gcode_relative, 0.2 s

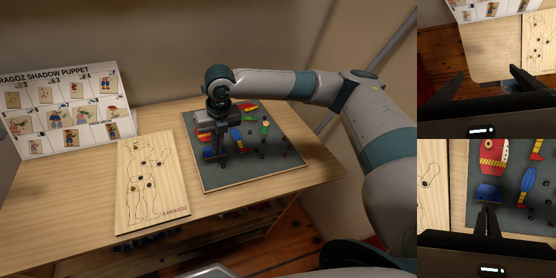R 515 -160 82, 0 0 -100, 0 -100 0, 4. L 529 409 296, 0 0 -100, 0 -100 0, 128. Base. Head -16 49. Camera 130 -21 602, 63 -18 -75, -28 -96 0

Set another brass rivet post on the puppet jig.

T1 G91 G1 X-0.4 Y44.2 Z0.0 A0.0 B0.0 C0.0 S0.0
T2 G91 G1 X0.0 Y0.4 Z-0.2
